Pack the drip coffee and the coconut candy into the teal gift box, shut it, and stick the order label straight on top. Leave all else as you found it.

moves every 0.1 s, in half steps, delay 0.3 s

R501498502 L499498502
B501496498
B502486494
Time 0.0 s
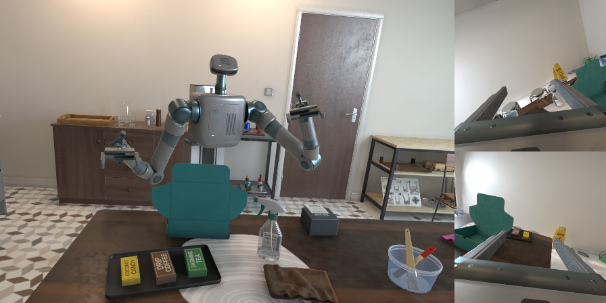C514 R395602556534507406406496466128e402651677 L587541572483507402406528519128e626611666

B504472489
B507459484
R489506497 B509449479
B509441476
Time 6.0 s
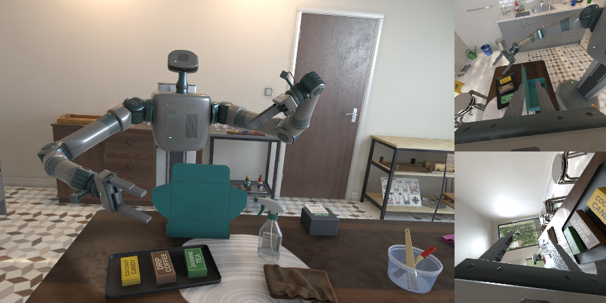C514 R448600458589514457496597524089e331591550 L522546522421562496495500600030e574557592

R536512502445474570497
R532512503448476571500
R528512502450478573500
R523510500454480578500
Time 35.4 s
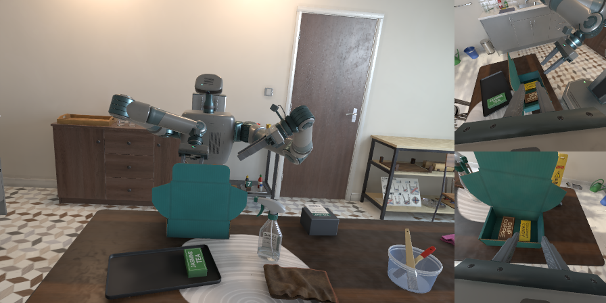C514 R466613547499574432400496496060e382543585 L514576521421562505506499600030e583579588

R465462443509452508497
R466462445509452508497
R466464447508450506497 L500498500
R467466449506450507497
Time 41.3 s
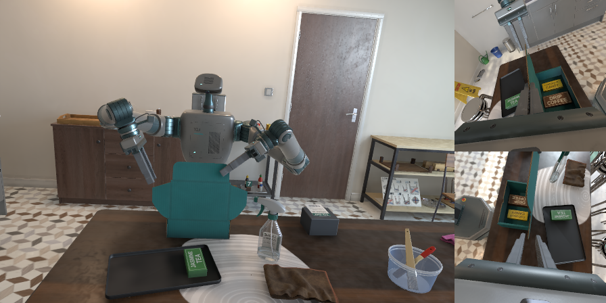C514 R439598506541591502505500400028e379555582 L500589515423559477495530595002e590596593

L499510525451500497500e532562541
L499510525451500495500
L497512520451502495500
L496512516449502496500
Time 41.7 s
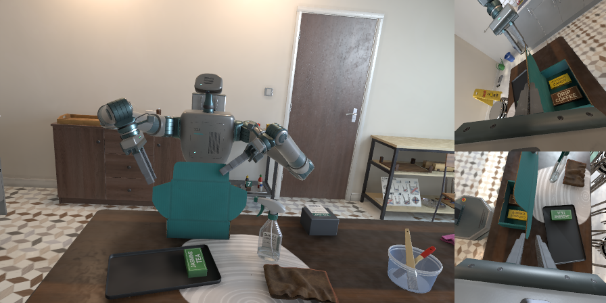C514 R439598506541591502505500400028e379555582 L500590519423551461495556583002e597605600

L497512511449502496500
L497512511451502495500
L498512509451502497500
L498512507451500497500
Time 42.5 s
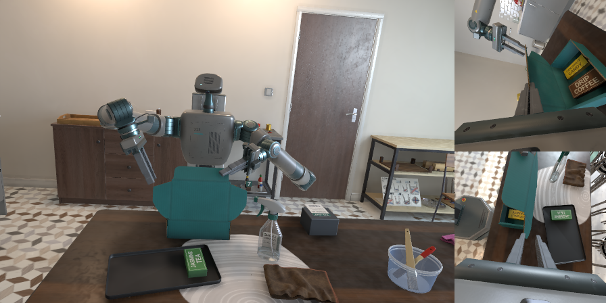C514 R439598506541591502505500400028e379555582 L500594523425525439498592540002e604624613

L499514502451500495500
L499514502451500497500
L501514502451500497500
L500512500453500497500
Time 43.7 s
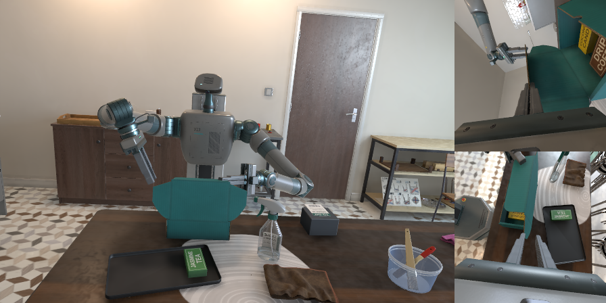C514 R439598506541591502505500400028e379555582 L500599523424487436501598480002e606636624

L499486496542500502500
L499486496544500502500
L500486494544500502500
L500486494545500504500
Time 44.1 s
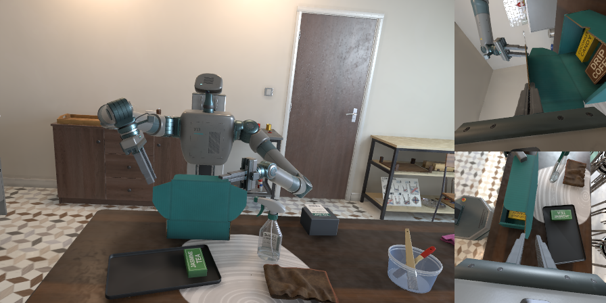C514 R439598506541591502505500400028e380555582 L500597523425502434500600502002e604633620

L500488492545500504500
L500488492544500502500
L499488490544500502500
L499490490544500502500
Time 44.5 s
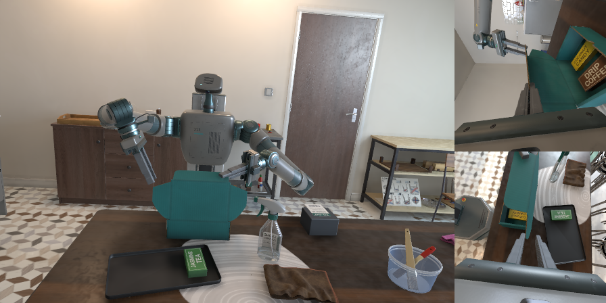C514 R439598506541591502505500400028e380555582 L500595522424517437499596528002e603625614

L499490490544498502500
L499490490542498502500
L499492490538498502500
L500494492530498502500
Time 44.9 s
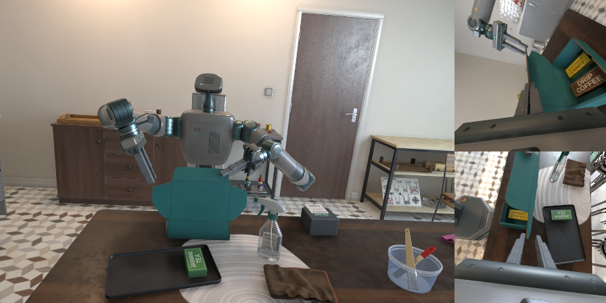C514 R440598506541591502505500400028e379555582 L500593520424532444498586551002e601617607

L499498496519500501500
L500500500
hold
hold
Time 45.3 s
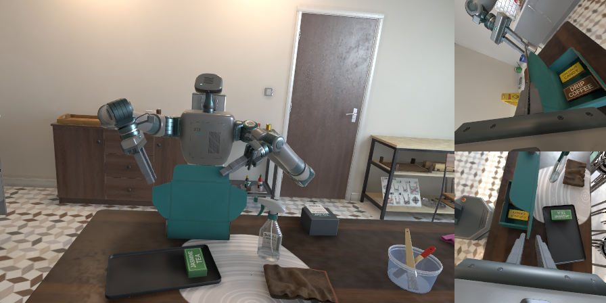C514 R439598506541591502505500400028e379555582 L500591518424542451497573568002e598611602

hold
L501498502500500500500
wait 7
L501498502500500500526
hold
hold
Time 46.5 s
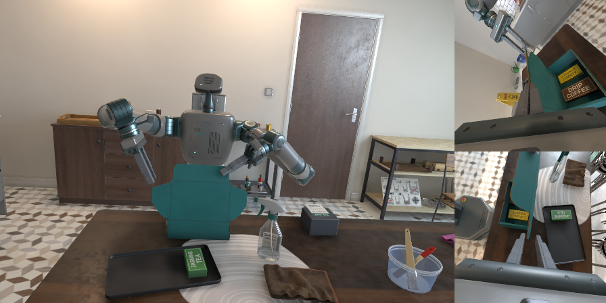C514 R439598506541591502505500400028e379555582 L500591518423543452497572570002e598610602

hold
L504494505
L519488515
L539478526500498500500
L562470536505498496500
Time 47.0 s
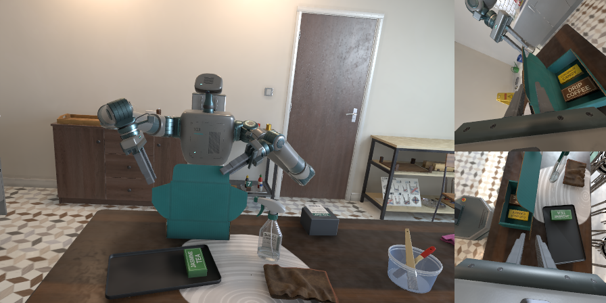C514 R439598506541591502505500400028e379555582 L500591518423543452497572570028e598610602

L575468537511496495500
L566480520522494490500
L549498498530492483500
L534512482538492479500
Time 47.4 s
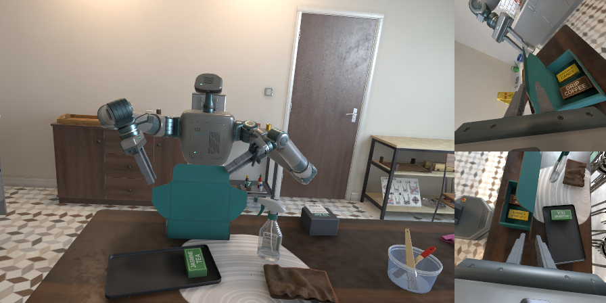C514 R439598506541591502505500400028e379555582 L507588522424544452497571571028e605607606

L528520475540490478500
L528522473540490478500
L526522474540488478500
L524522474541490478500
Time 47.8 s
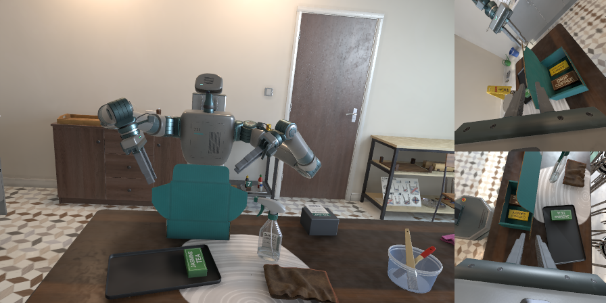C514 R440598506541591502505500400028e379555582 L515588521431559458500558581028e604597603

L524522474541488478500
L524522476539490476500
L523522479539490476500
L522520481538490479500
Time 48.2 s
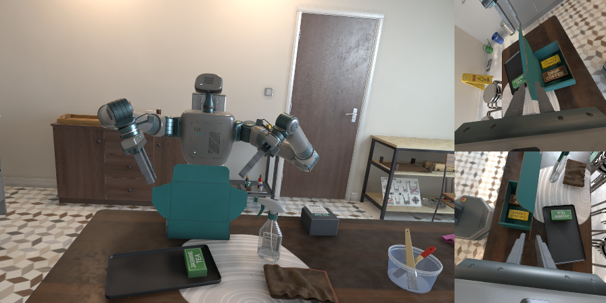C514 R440598506541591502505500400028e379555582 L520592516441575470500537593028e596587596

L518516484534490480500
L516512489527492484500
L512508492519494488500
L508504498512496492500
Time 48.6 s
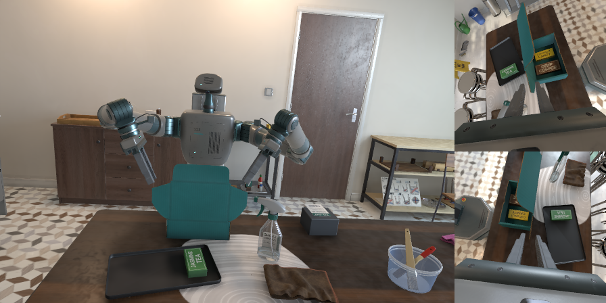C514 R439598506541591502505500400028e379554582 L523596512453587486499516599028e585577589

hold
hold
L501498502
hold
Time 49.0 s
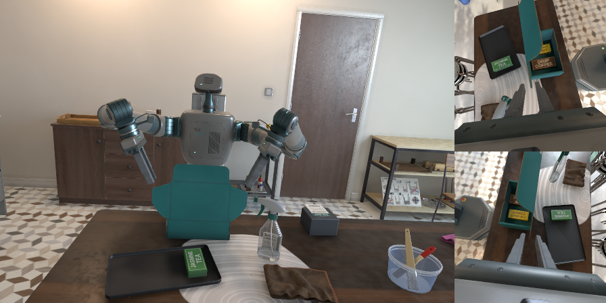C514 R439598506541591502505500400028e379554582 L525598511459591495496504600028e579573587

hold
R503504503496500501500 L496504501499500498500
R510512505493502504500 L490514501498500494500
R514524506491502505500 L484526501
R518532505493502504495 L482532501498498494496
R518536503495502504500 L484536501
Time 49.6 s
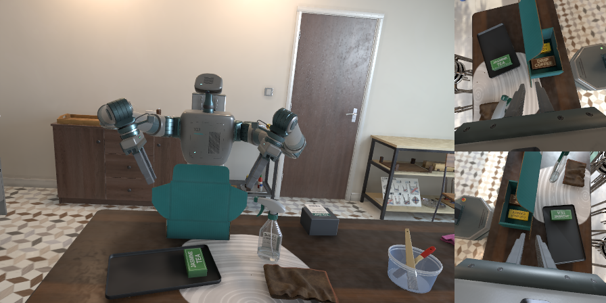C514 R440598506540591501505499400028e378555582 L525598510460592495496504600028e578573586

R517534501 L485534500499500498493
R515532502 L487534499
R515530502500500500493 L488530501500500500495
R513530502 L488528501
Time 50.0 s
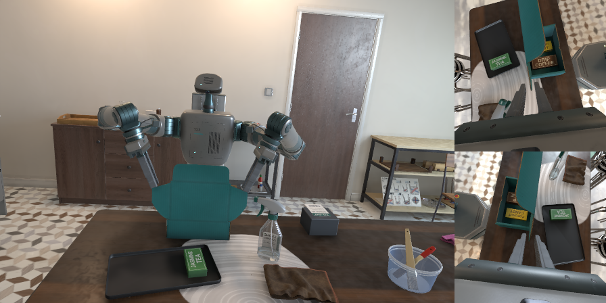C514 R442603507538592497504495400023e377557583 L522603510463593494495505600021e578576586

R511526503 L490526501
R507520502 L492518500
R505510503
hold
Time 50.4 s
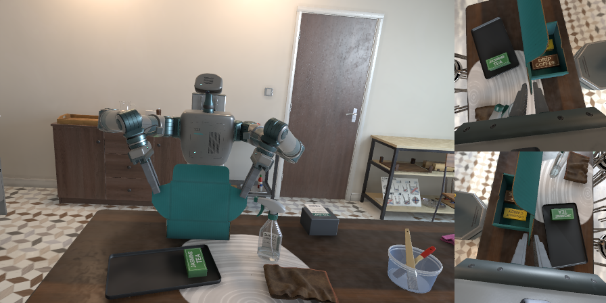C514 R445609507538593497504495400016e377559582 L520609510463593494496505600016e578579586

hold
R501498502500500500484 L501498504498500501484
hold
hold
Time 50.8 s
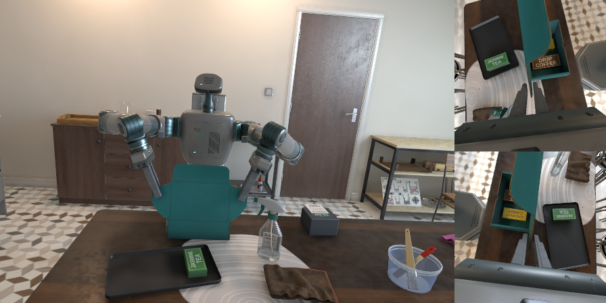C514 R446611507538593497504495400016e377560582 L519611510463593494496505600016e577580586

L501498502
hold
hold
hold
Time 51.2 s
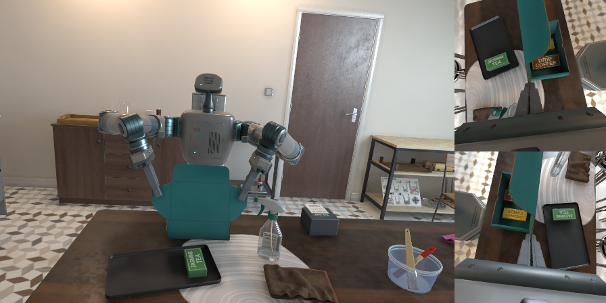C514 R446611506538593497504495400002e377560582 L519611510463593494496505600002e578580586

R499498504498504501500 L499498504500496500500
R500498508498512499500 L500498506498488501500
R499498513498522499500 L499498511498476501500
R501498516499534498500 L498500515499466502500
R502498520499540496500 L497500520499458502500
R502498522499546496500 L495500520497456503500
R504498522499546496500 L493500521497454503500
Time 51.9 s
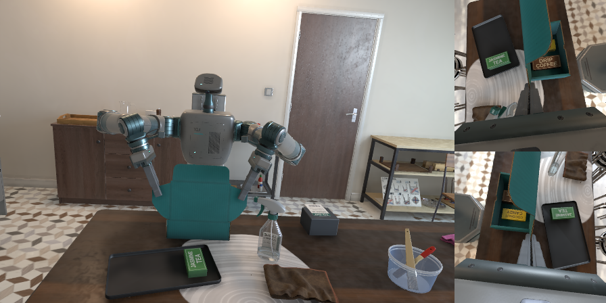C514 R446611507538592493496494400002e373560584 L519611511463592490487506599002e581582587

R506498521499548496500 L493500521497454503500
R506498519499546496500e480480516 L493500519499452502500
R507498519499548496500e485476515 L491500519499452502500
R507498519499546496500 L490500517499454502500
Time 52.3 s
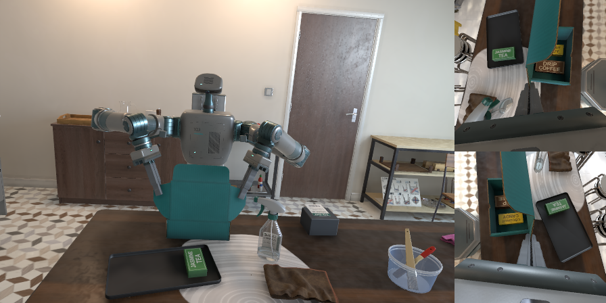C514 R446611510536592482471493404002e366558588 L518611513466592479463507593002e587585590

R509500518499548496500 L488500518497454503500
R511500518499546496500 L488500516497454505500
R511500518499546496500 L488500516497454505500
R511500518499546496500 L487500514497454505500
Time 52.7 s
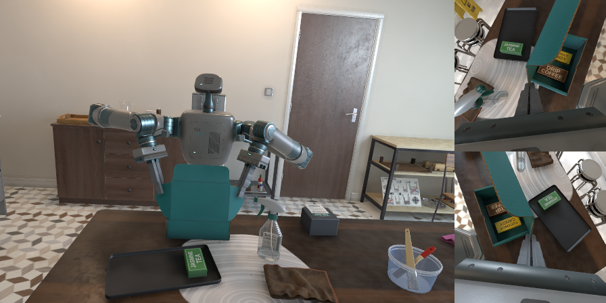C514 R447611513532590472447493416002e363554591 L517611516471591469439507579002e590587592

R513500517499546496500 L485500515497454505500e483510490
R513500515499548496500 L485500513497452505500
R514500513501548496500e527476492 L484500511499454504500
R516498512501546496500e533474491 L484500509499454504500
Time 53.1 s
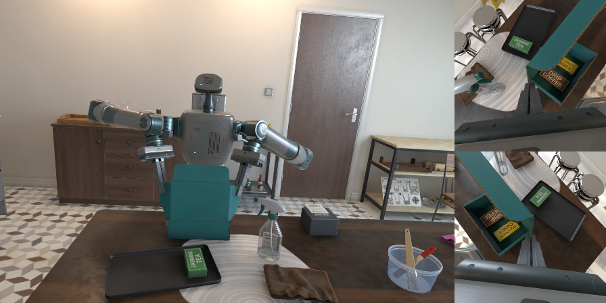C514 R449612515526589463426494433002e363550592 L515612518478589461420506560002e590588592

R515498510501546496500 L484500509499454504500
R517498510501546496500 L484500509499454504500
R517498508501546496500 L483498507499454504500
R517498508501546496500 L483498505499454504500e468476482
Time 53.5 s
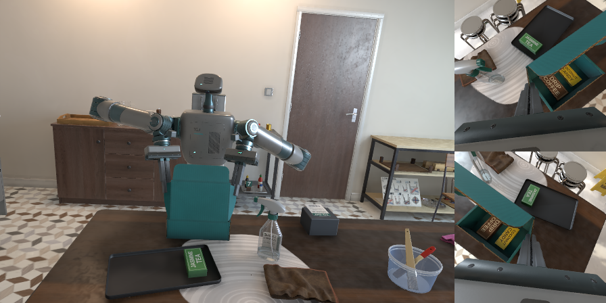C514 R451612517517588457411496456002e367546591 L513612520487589456407504536002e586589590

R517498508501546496500 L482498503499454504500e470462484
R516498506501542496500 L484498502499460504500e478458488
R514498504501534496500 L488498501499466504500e473466487
R510500505497522497500e524496491 L493500504496478501500e488480493
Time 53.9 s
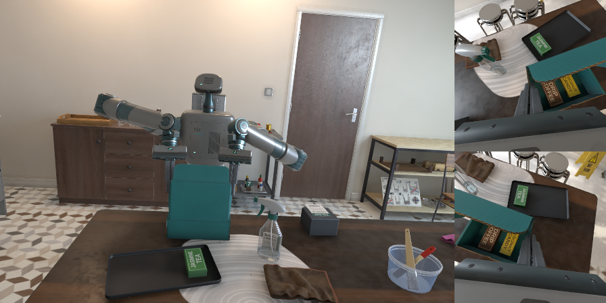C514 R454612518508588453402498481002e374543588 L510612521497588453401502510002e581586587

R505502511489512497500e508498498 L495504510490488501500
R501508518479504498500 L497510518479496498500
R499514525468502499500 L499516525468498497500
R498520530462500498500 L498520530462500496500
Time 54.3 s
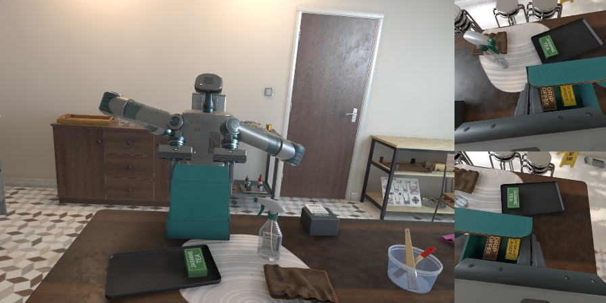C514 R456612519501588452400500500002e379541587 L508612521504588452400500492002e579581586

R499522532460500497500 L499524532460500497500
R498526530460500497500 L498526530458500498500
R500528529460500497500e500538485 L500528529457500496500
R499530527458500498500e511544480 L499530527457500496500
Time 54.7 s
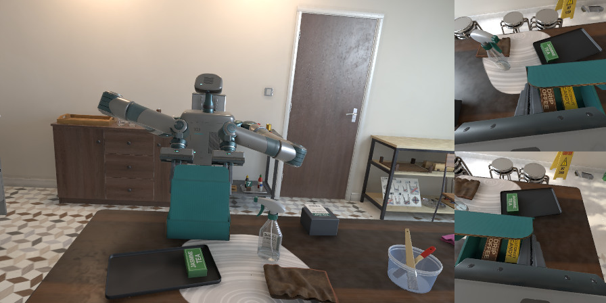C514 R456615522501577436400501501002e375543588 L508615524505577437400498491002e584587589

R501530525458500498500 L499530525457500496500e517544514
R500528521464500498500 L500528521462500496500e509528510
R501524516470500498500 L498524515470500498500e504512505
R501516512481500499500 L499516511479500500500e503504503
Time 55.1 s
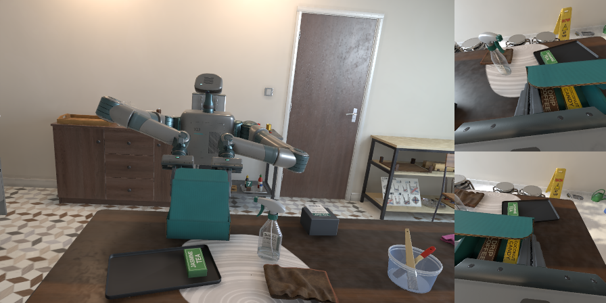C514 R455620526502559419400503500002e376550585 L508619529505559420400497491002e587595591

Le501504502
R501502504498500499500 L499502504496500499500
hold
hold
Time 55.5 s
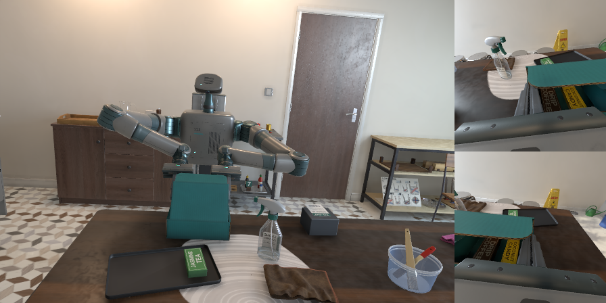C514 R455623529502544410400503500002e379557582 L508623531506544411400496492002e588596592

R501498502
L500498500500500500522
hold
hold
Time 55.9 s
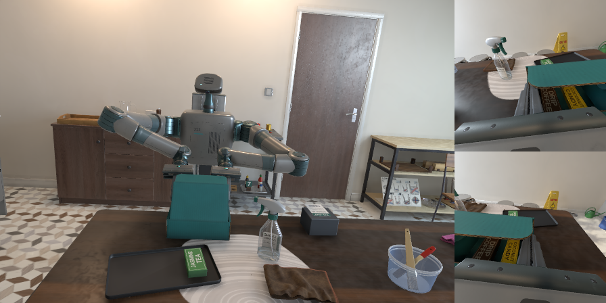C514 R455624529502543410400504500002e379557582 L508624531506544410400497492002e588596592

L501498502
L500496506
L497486526e496466493
L499476546500502500500e502440493
L509462562503510497500e527428507
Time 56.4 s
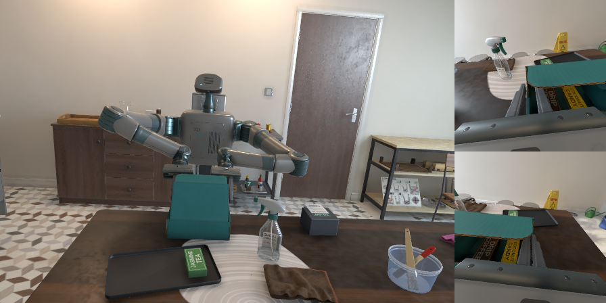C514 R455623529502544410400504500002e379557582 L508624531506544410400496492024e588597592

L525458566507520496492e566436533
L540458551509532495500
L545460535512540497493
L541454519513544496500
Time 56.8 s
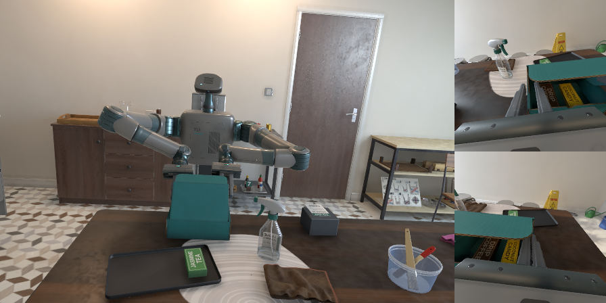C514 R455623529502544410400504500002e379557582 L509619540502545411400498497016e592587593

L527442515513544496493
L509426510513546494500e576428582
L488416508513546494500
L457410502512544497500
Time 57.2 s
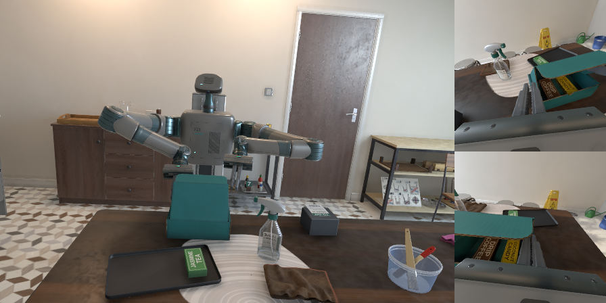C514 R455623529502544410400504500002e378557582 L516612544483551416402500520000e611578607

L425416499510538497500
L396442492508526498500e443450448
L376472490504516499500e413464421
L365494487e392476408
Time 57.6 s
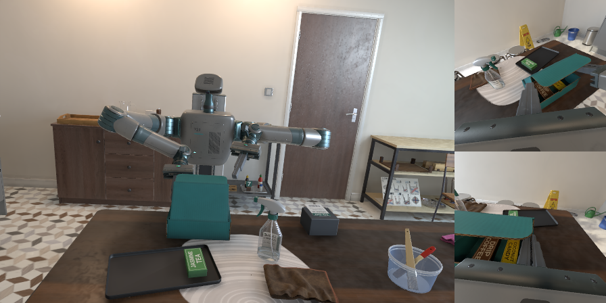C514 R456623529502544410400504500002e378557582 L511598544465557426410500543000e616566614

L363504485e384490407
L363506485e375492411
L367510486
L384518488
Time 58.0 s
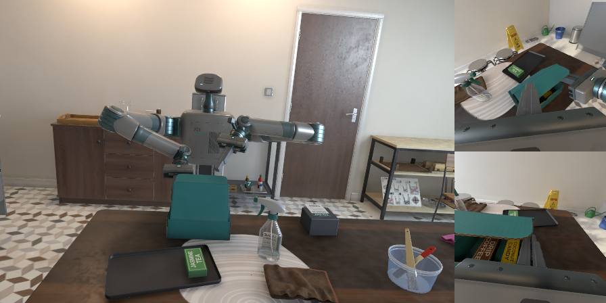C514 R456623529502544410400503500002e379557582 L490595542460559430413500549000e600561601

L406526492
L443536496
R501500502500500500522 L473536499e470524484
L492526502
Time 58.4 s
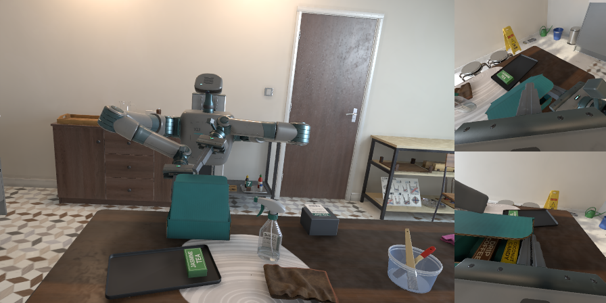C514 R455623529502544410400503499002e379556582 L470598540460559430413500549000e581561589

hold
hold
R500494506
R499484525
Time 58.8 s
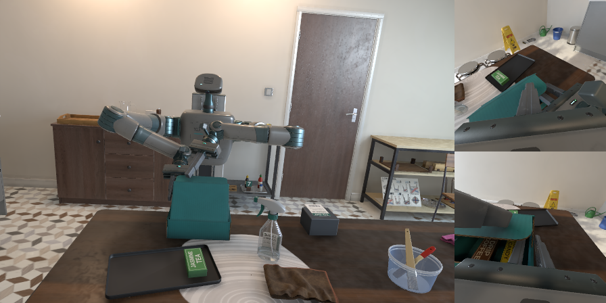C514 R455624529502544410400503500024e379557582 L466603540460559429413500549000e578564587

R497474547500498500500
R492468559507490502500
R484468554512480507495e444456537
R478474533519472509500e420446554
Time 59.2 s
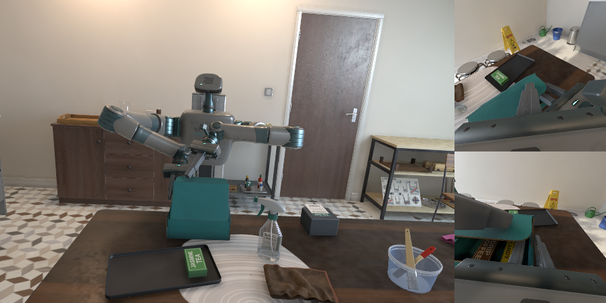C514 R455622532502544410400503499024e378556582 L466603540460559429413500549000e578564587

R475484514524466512496
R473490501526464511500
R472492496527462513496
R474492495526460511500
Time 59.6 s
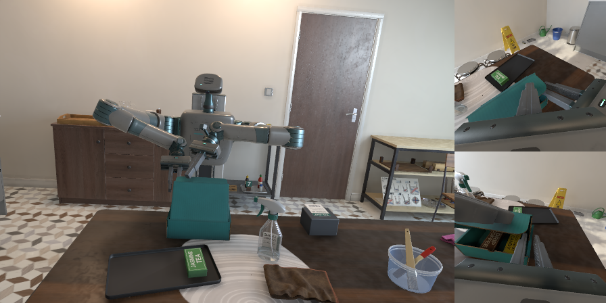C514 R452618539512552416401500486015e367548590 L466603540460559430413500549000e578564587

R473490493526460511500 L501500502
R476492488526458511500 L502506506
R479492483524458510496e460484543 L500512508
R484494473519456509500e472504525 L501516510
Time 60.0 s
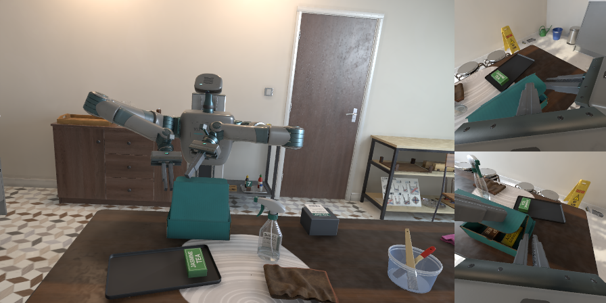C514 R448617537525566429407497465011e353543602 L466603540460559429413500549000e578564587

R488496466515454508495e480516510 L501516510
R493500454512452507500e496516495 L500516508499502498500
R499500444508452506500 L500516508
R506502434506452505500 L500516508498506499500
